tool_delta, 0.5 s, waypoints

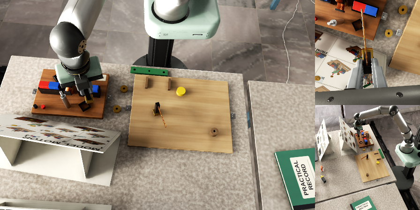R -167 707 388, 0 100 0, 95 0 32, 13. Base. Camera 923, 6 90 44, 100 -6 0

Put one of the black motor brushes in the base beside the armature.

R554471570500500464487 B500500500
